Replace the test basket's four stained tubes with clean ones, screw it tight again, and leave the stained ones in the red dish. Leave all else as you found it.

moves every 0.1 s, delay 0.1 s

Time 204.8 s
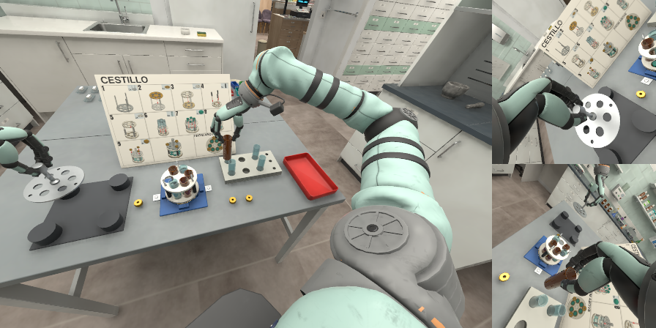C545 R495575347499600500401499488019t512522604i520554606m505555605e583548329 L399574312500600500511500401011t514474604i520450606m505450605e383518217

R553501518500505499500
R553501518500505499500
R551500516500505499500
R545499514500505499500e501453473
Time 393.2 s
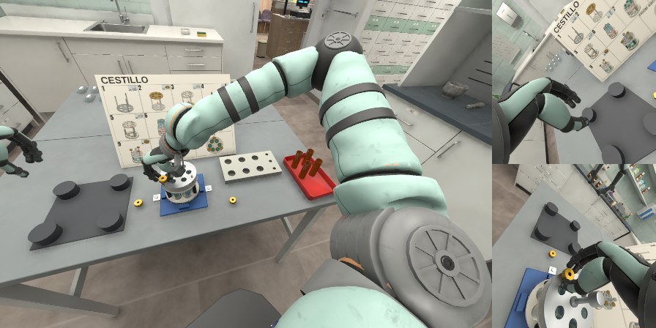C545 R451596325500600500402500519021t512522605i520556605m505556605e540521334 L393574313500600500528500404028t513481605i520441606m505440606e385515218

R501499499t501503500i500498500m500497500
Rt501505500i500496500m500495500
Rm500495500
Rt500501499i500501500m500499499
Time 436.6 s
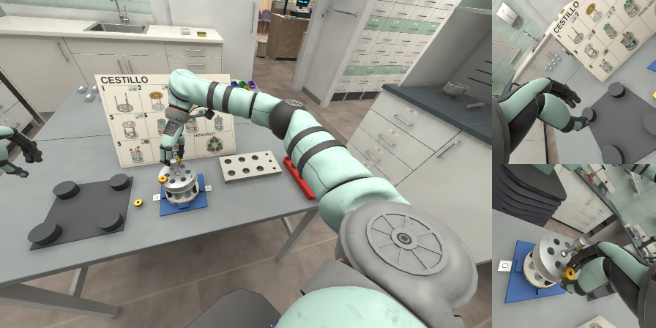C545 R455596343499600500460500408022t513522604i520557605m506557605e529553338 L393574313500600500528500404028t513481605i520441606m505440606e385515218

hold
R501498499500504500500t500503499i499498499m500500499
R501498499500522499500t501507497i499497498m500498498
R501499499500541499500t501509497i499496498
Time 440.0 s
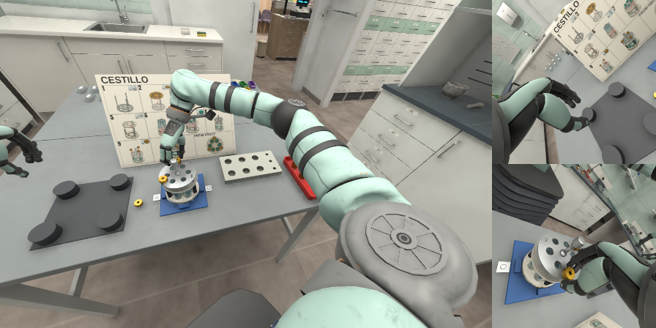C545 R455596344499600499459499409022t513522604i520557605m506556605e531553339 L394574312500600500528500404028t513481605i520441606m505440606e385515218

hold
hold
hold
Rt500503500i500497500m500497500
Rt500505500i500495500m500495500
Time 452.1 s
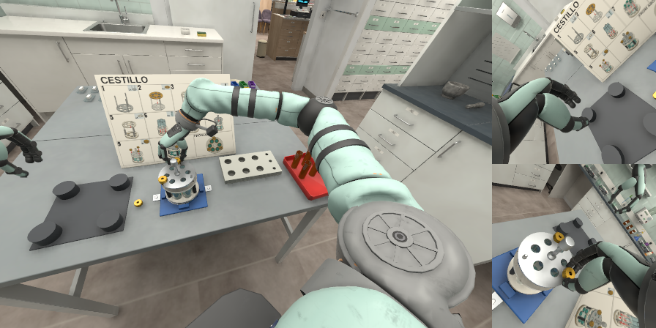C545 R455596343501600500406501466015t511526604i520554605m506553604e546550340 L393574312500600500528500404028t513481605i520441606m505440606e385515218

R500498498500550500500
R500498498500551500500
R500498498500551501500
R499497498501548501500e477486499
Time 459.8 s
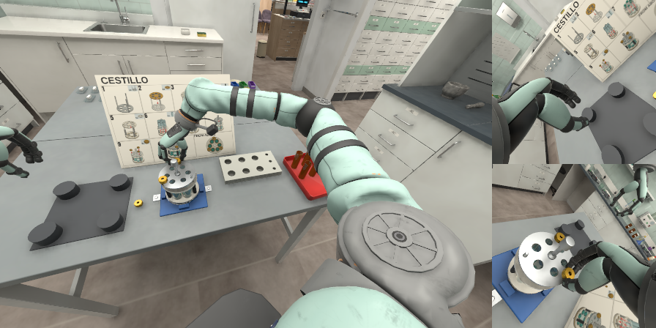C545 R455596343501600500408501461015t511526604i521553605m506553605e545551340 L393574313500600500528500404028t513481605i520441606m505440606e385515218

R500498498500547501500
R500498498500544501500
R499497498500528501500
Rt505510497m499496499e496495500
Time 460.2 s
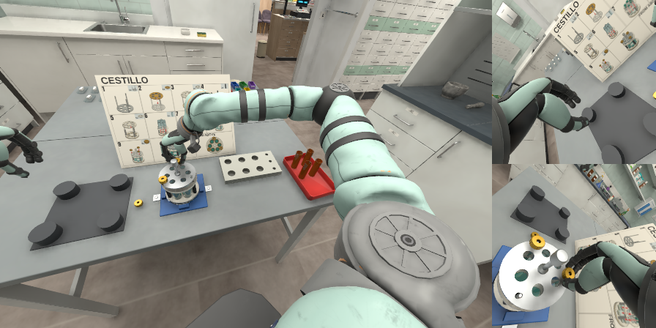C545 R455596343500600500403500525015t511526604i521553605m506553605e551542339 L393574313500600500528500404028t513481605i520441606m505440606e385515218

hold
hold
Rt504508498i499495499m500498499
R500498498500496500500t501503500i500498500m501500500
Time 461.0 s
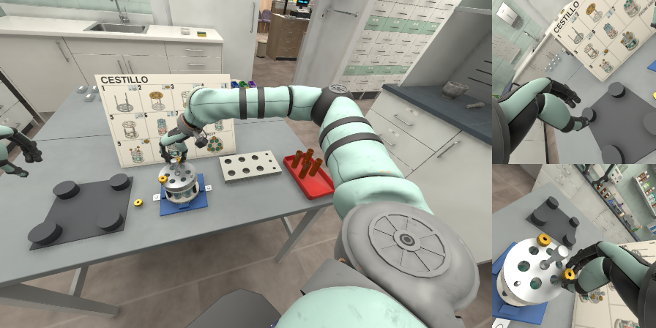C545 R455596343500600500400500493018t511523605i521554606m505554605e551543339 L393574313500600500528500404028t513481605i520441606m505440606e385515218

R501499500500457500500
R500499499500460500500
R500499499500475501500t501499500i500501500
R501499499500491500500i499501500m500501500
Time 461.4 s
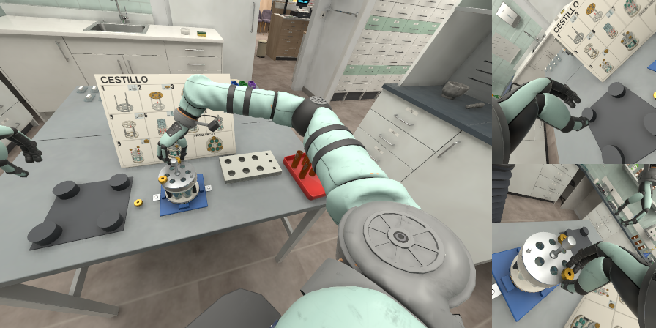C545 R455596343500600499421499438021t511522605i521556606m505556605e543551340 L393574312500600500528500404028t513481605i520441606m505440606e385515218

R501498498
Rt501500500
hold
hold
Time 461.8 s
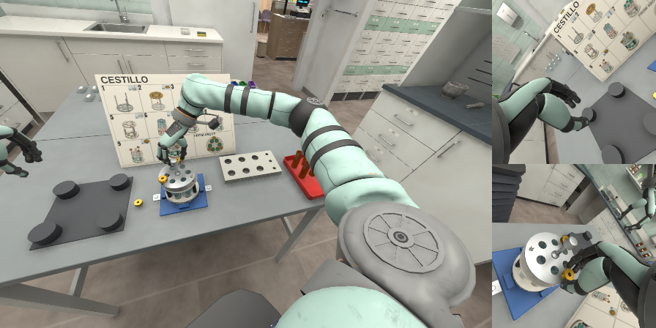C545 R455596343500600499423500436022t512522605i520557606m505557605e541552340 L393574313500600500528500404028t513481605i520441606m505440606e385515218

Rt501506500i500494500m500496500
R501499499
Rt500501500m500496501
Rt501504499i500498499m500500499
R501499499500501500500t501509497i499496498m500499498
R501499499500504500500t501511497i499496498m500498498
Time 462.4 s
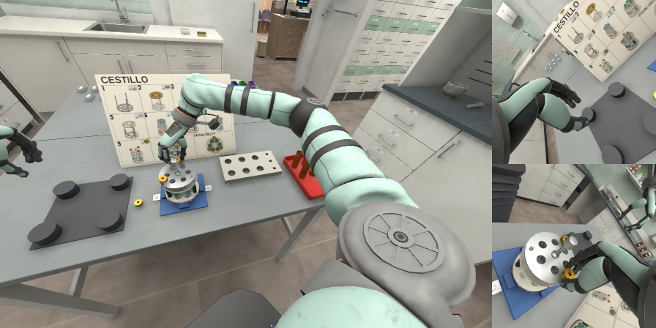C545 R455596343500600500423500436017t512524605i520553606m505553605e541552340 L393574312500600500528500404028t513481605i520441606m505440606e385515218

R501498499501519500500t501508498m500498500
R500498499501535500500t501507498
R501498499500541500500e520481499
R501498498500542501500t502508498i499495499m500497499
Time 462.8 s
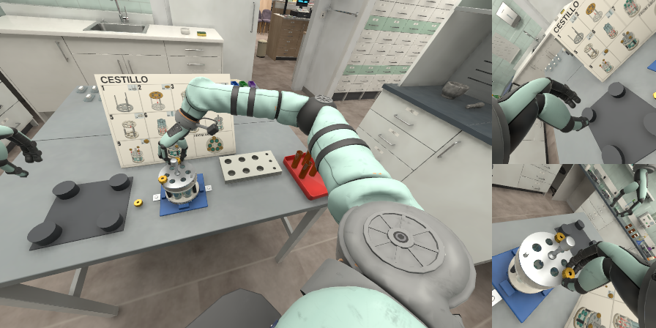C545 R455596343501600500408501460015t512526604i520553605m505554605e547549340 L393574312500600500528500404028t513481605i520441606m505440606e385515218

R500498498500543501500t503509497
R500498499500540501500i499494498m500496498
R500497499500525501500
hold
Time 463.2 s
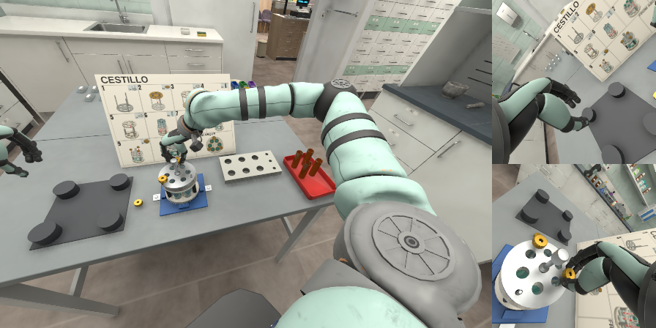C545 R455596343500600500402500522015t511526604i520553605m505553605e551539339 L393574313500600500528500404028t513481605i520441606m505440606e385515218

Rt504508498i499496499m500498499
Ri499497499
hold
Rt504510498i499495499m500497499
hold
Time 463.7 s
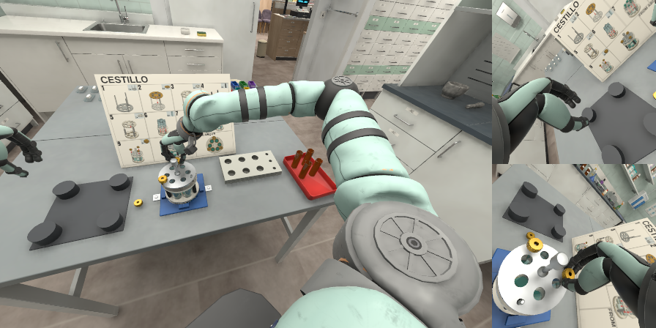C545 R455596343499600500404500529015t511526604i521553605m505554605e551539339 L393574312500600500528500404028t513481605i520441606m505440606e385515218

R500497498m500496498
Rt504510497i498494498
Rt505510497
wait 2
R500497499t502505499i500497500m500498500
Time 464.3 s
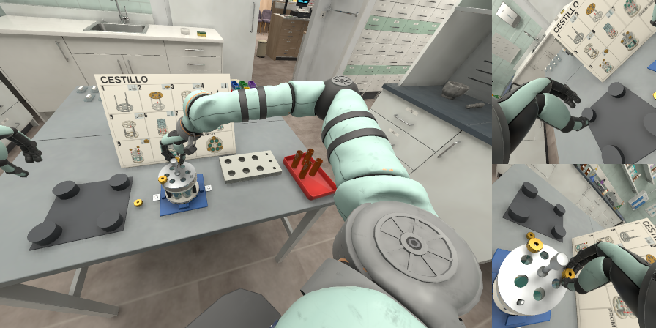C545 R455596343500600500404500529015t512525604i520553605m505553604e551539338 L393574312500600500528500404028t513481605i520441606m505440606e385515218

R500497499500496500500t499500500i501500500m500500501
R500497499500481499500t500499500i500501500m500501500
R501498499500466499500t500499500i499502500m500502500
R501499499500459500500t500498500i499502500m500502500
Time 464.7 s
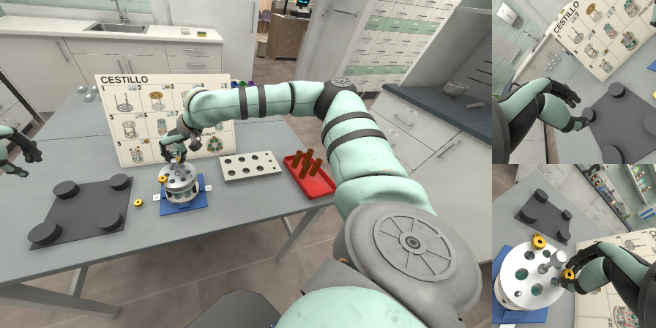C545 R455595343501600500400501509018t512524605i521554606m505554605e551539339 L393574313500600500528500404028t513481605i520441606m505440606e385515218

R500499500500457501500m500502500
R500499499500457500500m500501499
R500499498500460500500i500501500m500499500
R500499498500475500500m500499500
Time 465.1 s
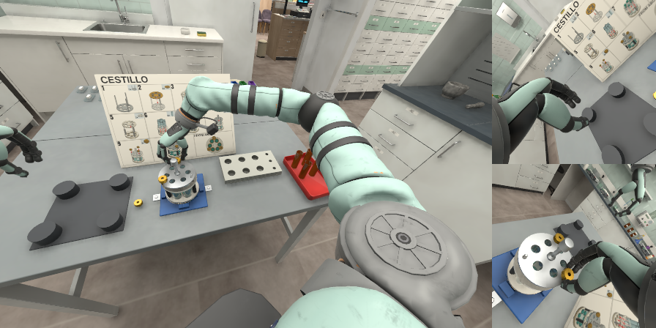C545 R455595343500600500415500448021t512522605i520556606m505556605e546548340 L393574313500600500528500404028t513481605i520441606m505440606e385515218

R501499499500491500500t501500500m500500501
R501498499m500501500
Rm500501500
Rt501503500i500496500m500497500
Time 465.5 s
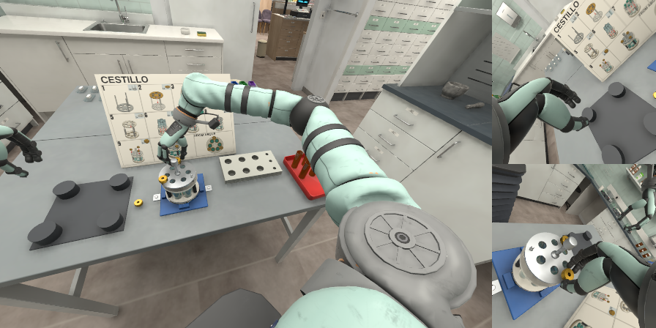C545 R455595343500600500424500436021t512522605i520556606m505556605e541550340 L393574312500600500528500404028t513481605i520441606m505440606e385515218

Ri500498500m500499500
Rt501507499i500496499m500497499
Rt501510497i499494498m500496498
R501499499500501500500t501511497
Rt501511497i499494498m500496499
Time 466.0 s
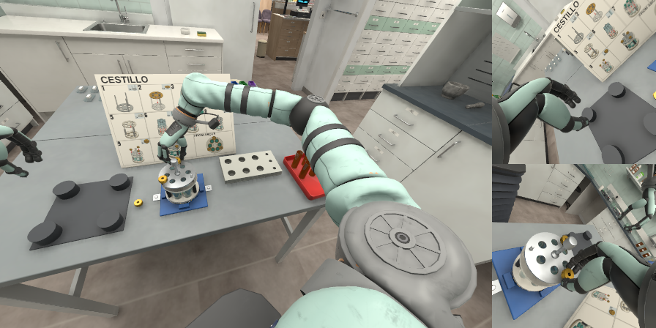C545 R455595343500600500423500436016t513525604i520554605m505554604e541550340 L393574312500600500528500404028t513481605i520441606m505440606e385515218

R500498498500504500500
R500498499500519500500
R501498499500534500500
R501498498500541500500
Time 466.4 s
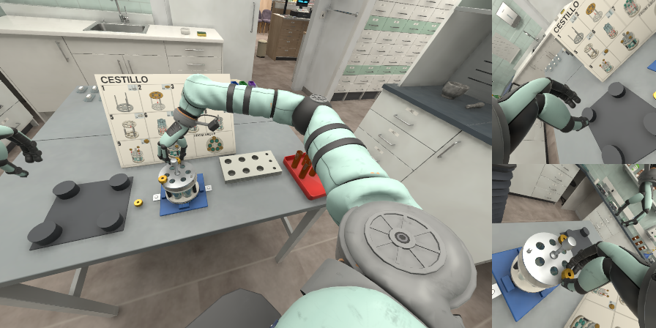C545 R455595343500600500415500447015t512525604i520553605m505553604e544549340 L393574312500600500528500404028t513481605i520441606m505440606e385515218

R501498498500543500500
R500498498500543500500
R500498499500540501500
R500498499500525501500t505510497e497486498
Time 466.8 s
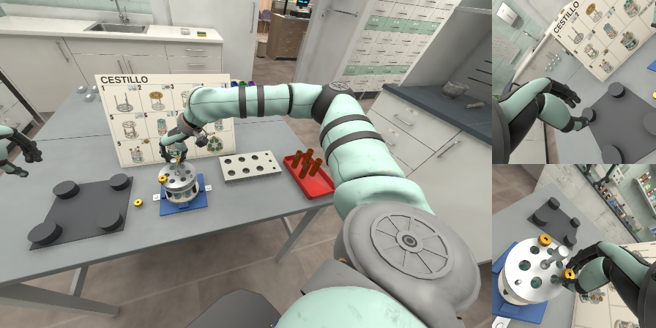C545 R455595343501600500400501508015t510526604i520552605m506554605e551540339 L393574313500600500528500404028t513481605i520441606m505440606e385515218

hold
hold
hold
Rt506510497i499496499m499495498
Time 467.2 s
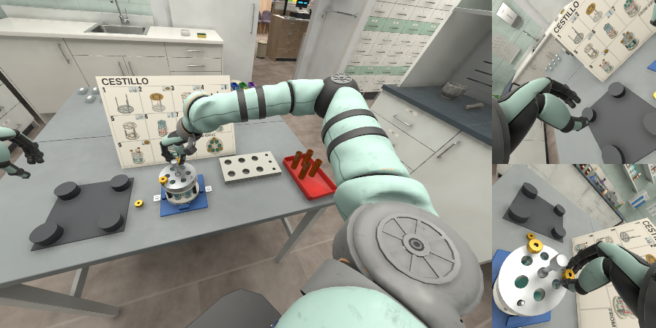C545 R455596343500600499404500529015t510526604i520552605m506554605e550537339 L393575313500600500528500404028t513481605i520441606m505440606e385516219

hold
hold
R500499499
hold
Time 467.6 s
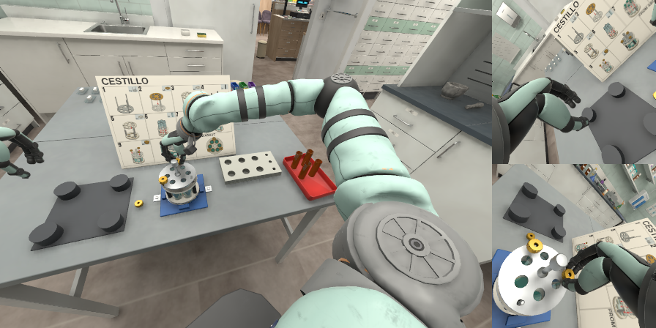C545 R455596343500600499404500529015t511525604i520552605m505554605e550537339 L393575313500600500528500404028t513481605i520441606m505440606e385516219

hold
Rt505508498i499497499m500497499
R500499499501496500500t502503500i500499500m500499500
R501499499501482500500t500499500i500501500m500501500
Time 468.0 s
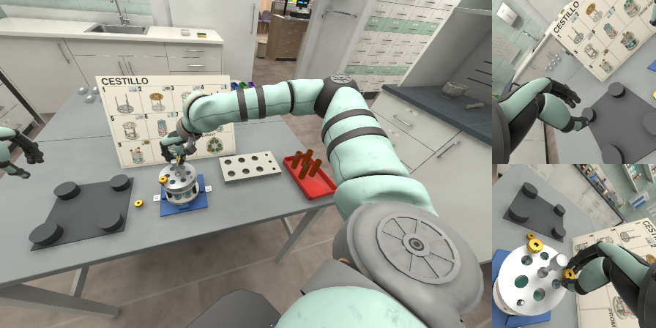C545 R455596343500600500404500528015t511525604i520552605m505553605e550537339 L393575313500600500528500404028t513481605i520441606m505440606e385516219

R501499500500468500500t500499500i500502500
R500499500500462500500t500498500i500502500m500502500
R500499500500463500500
R500498499500476501500m500501500
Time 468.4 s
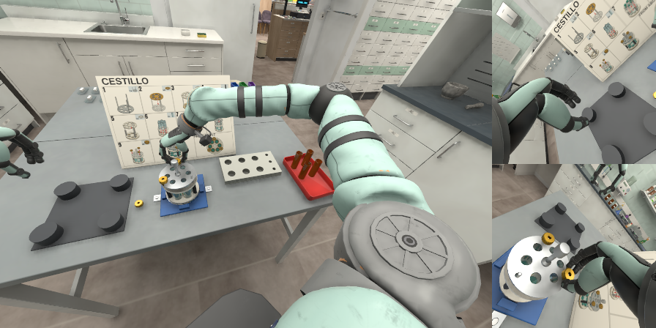C545 R455596344500600500402500481019t511523604i520555605m505555605e550542339 L393575313500600500528500404028t513481605i520441606m505440606e385516218

hold
R501498498500499500500
hold
Rt501503500i500497500m501498500
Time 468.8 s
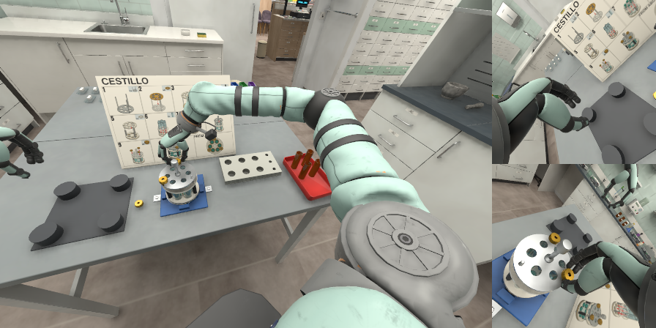C545 R455596343499600500405499467020t511523604i520555605m505556605e548545340 L393574313500600500528500404028t513481605i520441606m505440606e385516218

Rt501505500i500496500m501496500
hold
Rt501503499i499499499m500500499
Rt501507498i499498499m499499499
R501499499500501500500t502511497i499496499m499497499
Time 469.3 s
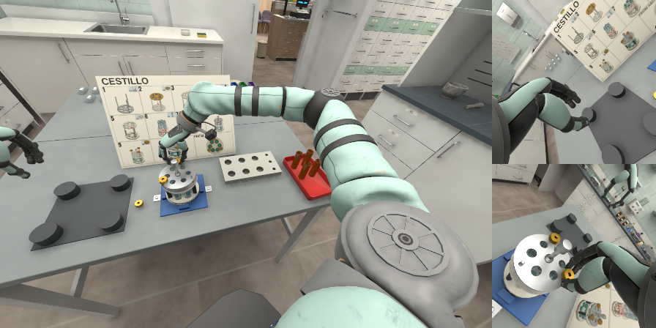C545 R455596343500600500405500468017t512524604i520553605m506554605e548545340 L393575313500600500528500404028t513481605i520441606m505440606e385516218

R500499499500504500500m500497499
R500499499500518499500i499494498m500496498
R500498499500533499500t501510497
R500498499500539500500m500496499
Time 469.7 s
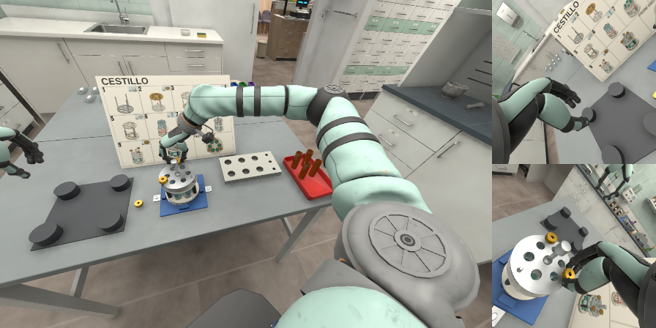C545 R455596343501600500401501487015t511526604i520553605m505554604e549543339 L393575313500600500528500404028t513481605i520441606m505440606e385516218

R500498498500537501500t504510497
R500498498501523501500
hold
R500498499500502500500
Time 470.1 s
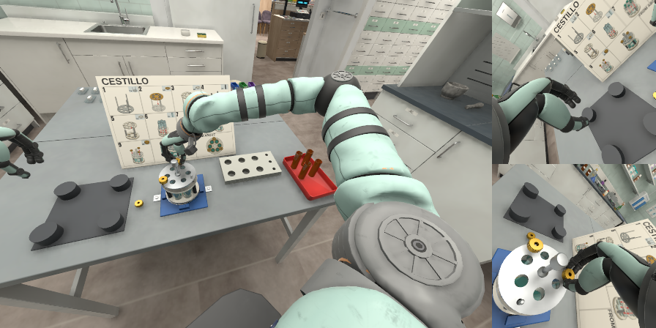C545 R455596344500600500404500529015t509526604i520552605m506554605e550536339 L393574313500600500528500404028t513481605i520441606m505440606e385516219

hold
hold
R500498499500509500500t506510498
R500498499500518500500
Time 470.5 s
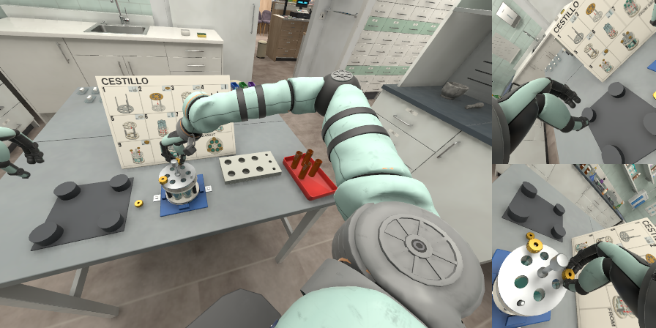C545 R455596343500600500405500531015t509526604i520552605m506554605e550536338 L393575313500600500528500404028t513481605i520441606m505440606e385516219

R500498499500513500500
hold
R500498499500501500500
hold
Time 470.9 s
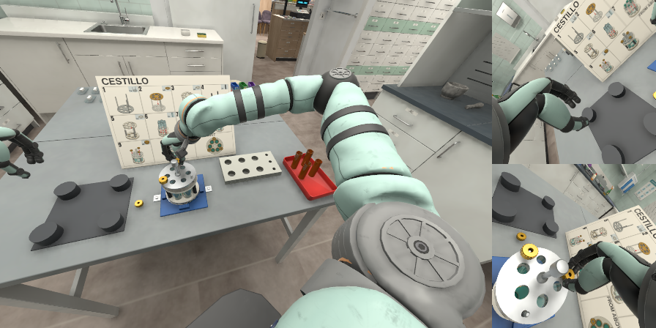C545 R455596343500600500411500545015t510525604i520552605m506554605e548535338 L393575313500600500528500404028t513481605i520441606m505440606e385516219

hold
R501499499501499500500t505508498i499497499
R501499499500495500500t502503500i500499500m500499500
R501499499500481499500t500499500i500501500m500501500
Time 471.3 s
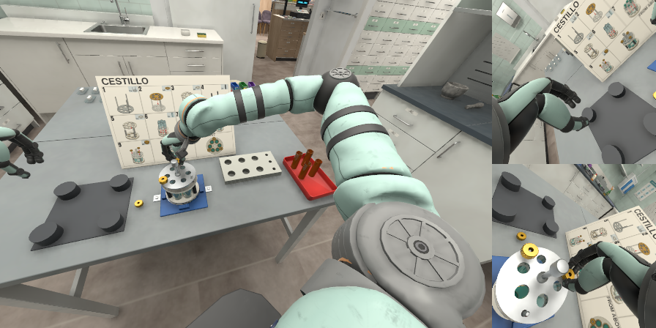C545 R455596343500600500410500544015t510525604i520553605m506554605e549535338 L393575313500600500528500404028t513481605i520441606m505440606e385516219

R501499499500465500500t500499500i500501500m500501500
R500498500500458501500t500498500i500502500m500502500
R501498500500457500500
R500499500500457500500t500499500
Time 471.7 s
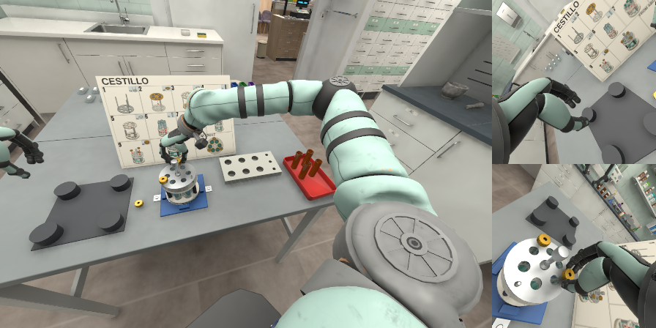C545 R455596344500600500400500494019t510523605i520555605m506556605e550539339 L393575313500600500528500404028t513481605i520441606m505440606e385516218

R500499499500456501500
R500499499500456500500
R500499499500459500500t500499500
R500498498500475500500
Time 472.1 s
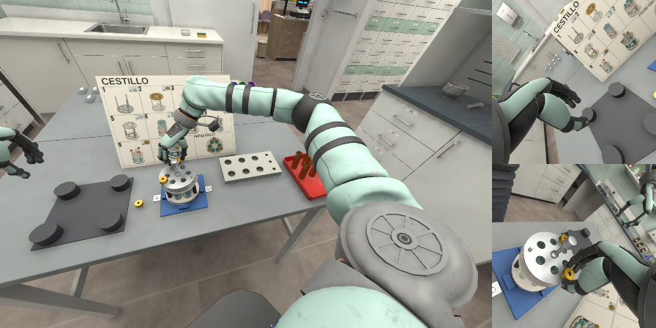C545 R455596344500600500425500434021t510522605i521556605m506556605e542548340 L393575313500600500528500404028t513481605i520441606m505440606e385516218

hold
Rt501500500
R502499499500500500500t502500500i500501500
R501499499
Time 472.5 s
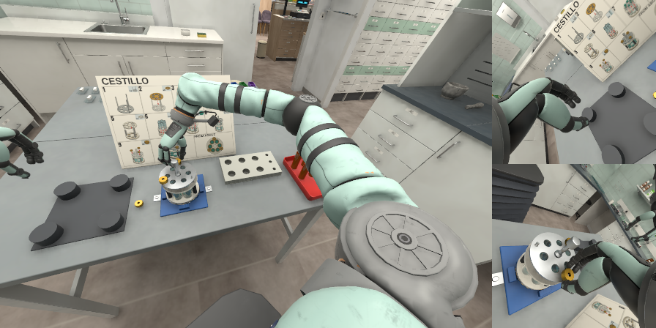C545 R455596343500600500435499424021t511522604i521556605m506556605e537550340 L393574313500600500528500404028t513481605i520441606m505440606e385515218

hold
Rt501503500i499498500m500497500
Rt501505500i499496500m500495500
Ri500496500
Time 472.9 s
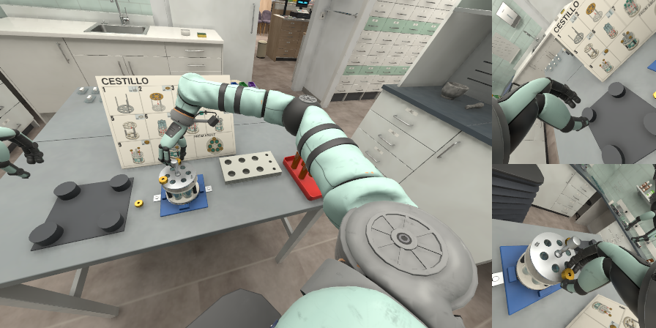C545 R455596343500600499436499424019t512523605i520555605m506555605e537550340 L393575313500600500528500404028t513481605i520441606m505440606e385516218

Rt500503499i500500499m500500499
Rt501507498i500499499m500499499
R501499499501501500500t501511497i499497499m500496498
R501498499501504500500
R501498499500522500500i499495499m499495498
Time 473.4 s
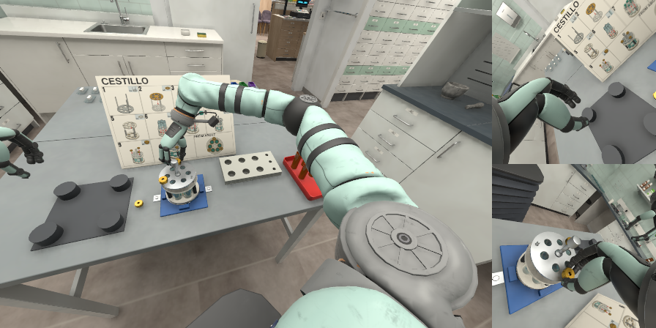C545 R455596344500600500434500425015t513526604i520554605m506554605e537550340 L393575313500600500528500404028t513481605i520441606m505440606e385516218

R500498499500541500500e528487501
R501498498500549500500t502510497
R501498498500550500500
R500498498500549501500
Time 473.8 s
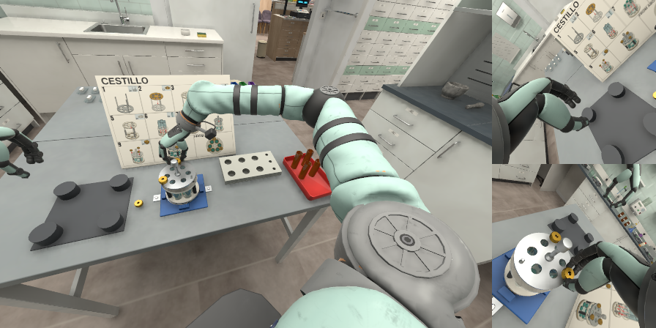C545 R455596344501600500403501475014t509526604i520554605m505552604e547544340 L393574313500600500528500404028t513481605i520441606m505440606e384515218

R500498497500546501500t507509498i499495499
R500497497500530501500i499494498m501499500
hold
R499498498
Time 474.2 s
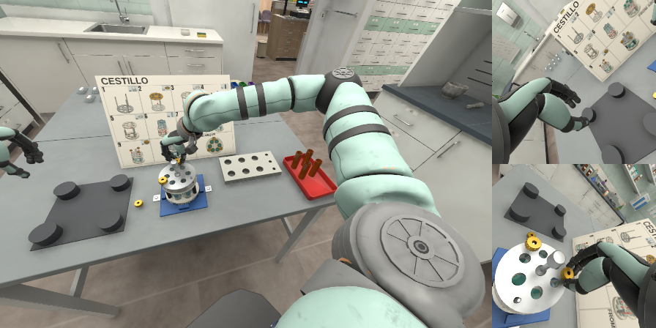C545 R455596344500600500404500529013t509526604i520554605m505551604e550535338 L393574313500600500528500404028t513481605i520441606m505440606e385515218

Rt508510498m500499500
R499498498500502500500
R500498497500509500500
R500498497501516500500
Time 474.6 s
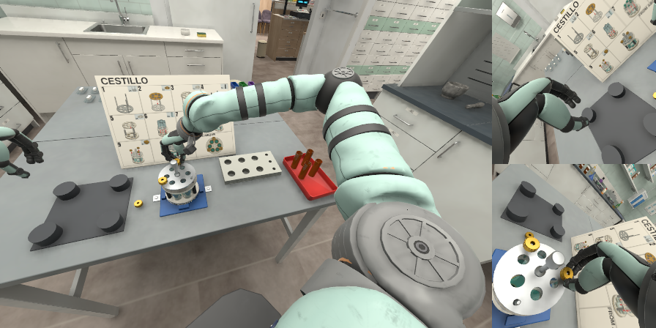C545 R455596344500600499405500532013t509526604i520554605m506551604e550534338 L393574313500600500528500404028t513481605i520441606m505440606e384515218

R499498497501513500500t509510497
R498499497500506500500
R499499498t509509497m500498499
hold
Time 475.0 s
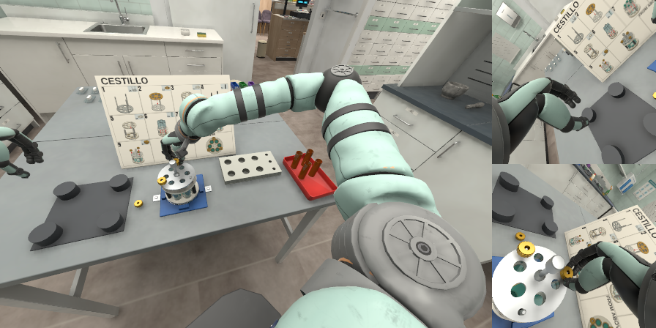C545 R455596343499600500411499546012t510528604i520554605m505550604e548533338 L393574313500600500528500404028t513481605i520441606m505440606e384515218

hold
hold
R500498498
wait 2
R499499498
Rt504504499i499496499
Rt499500500i500500501
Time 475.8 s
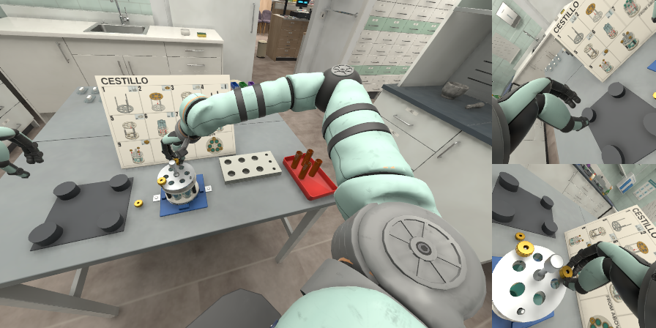C545 R455596344499600500411499546011t511528604i520554605m505549603e549533338 L393574313500600500528500404028t513481605i520441606m505440606e384515218

Rt500499500i500501500m500501500
Rt501499500i500502500m500502500
Rt502498500i500503499m500503500
Rt502498500i500504500m500504500
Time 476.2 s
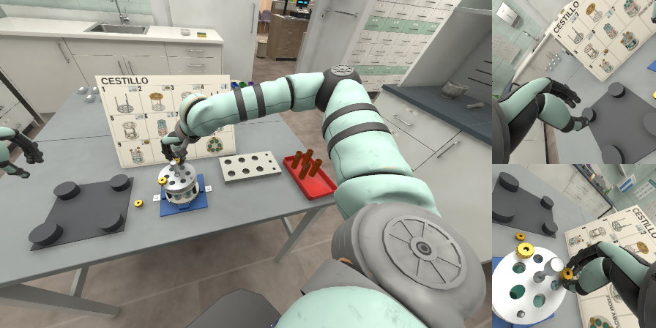C545 R455596343499600500411499546015t508525604i520556605m505550603e548533338 L393574313500600500528500404028t513481605i520441606m505440606e385515218

Rt504496500m500507501
Rt504496500m500507501
hold
Rm500503501
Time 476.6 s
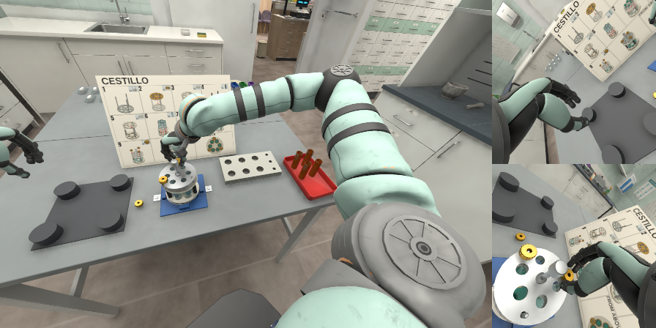C545 R455596343499600500411500546025t512520604i520559605m506558604e549533338 L393574313500600500528500404028t513481605i520441606m505440606e385515218

hold
hold
R500494500i500501500
R500486500
R499475503
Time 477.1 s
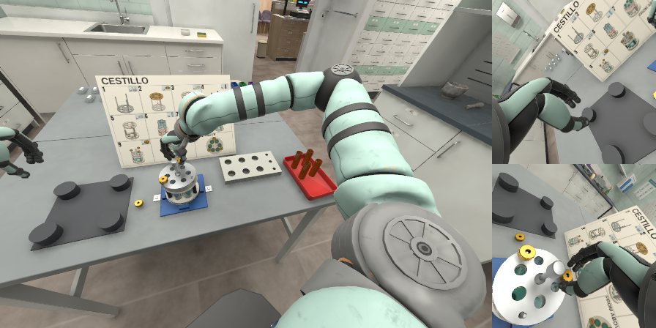C545 R455594344499600500411500546027t513519604i520559605m506560605e548533338 L393574313500600500528500404028t513481605i520441606m505440606e385516218

R497464507
R494465496500495499500
R490477472500487499500
R488489455500482500500
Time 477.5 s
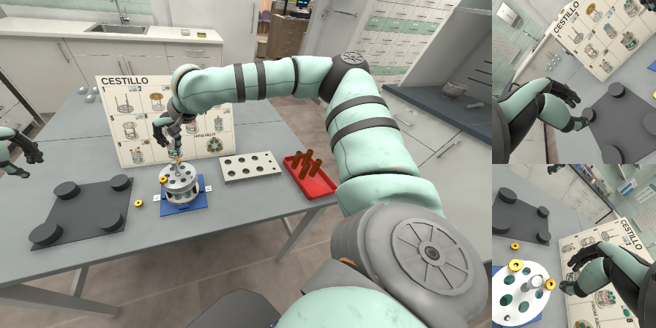C545 R453581343500600500409500541028t513519604i520560605m506560605e548528337 L393574313500600500528500404028t513481605i520441606m505440606e385515218

R488497449500480500500
R493509459500484500500
R502522480500492500500
R507527496499497500500
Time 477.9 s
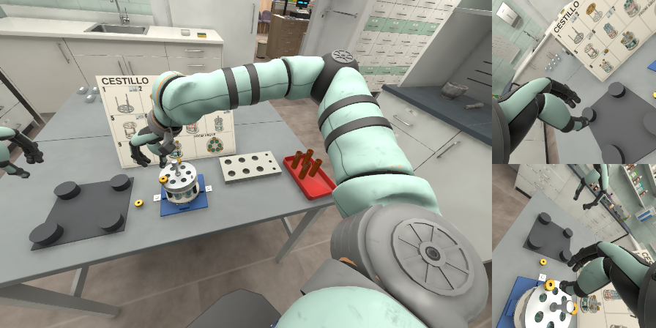C545 R449583325500600501401500517028t513519604i520560605m506560605e544528337 L393574313500600500528500404028t513481605i520441606m505440606e385516219

R507524502499499501500
R505519502
R502516500e496506501
R500511498e497504501
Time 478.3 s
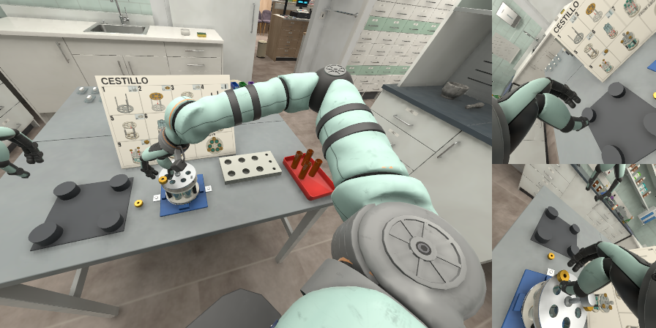C545 R451594325500600500401500515028t513519604i520560605m506560605e545534338 L393574313500600500528500404028t513481605i520441606m505440606e385515218

hold
hold
hold
R501499500
Rt500503500i500496500m500495500
